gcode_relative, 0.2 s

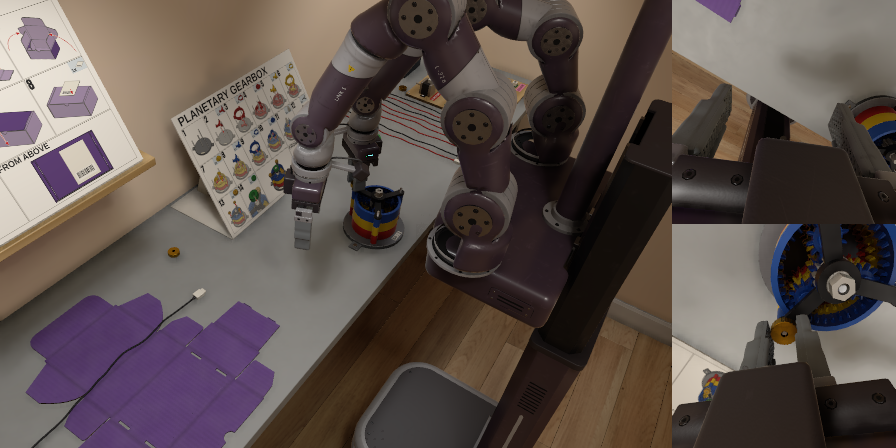R 393 -19 112, 0 -1 -100, -82 58 -1, 24. L 344 249 198, 0 0 -100, 42 -91 0, 94. Base. Camera -106 932 948, 37 -64 -67, -83 -55 7

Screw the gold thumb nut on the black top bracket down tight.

T1 G91 G1 X0.2 Y0.4 Z0.0 A-0.3 B0.2 C-0.6 S14.3
T2 G91 G1 X0.1 Y0.3 Z0.1
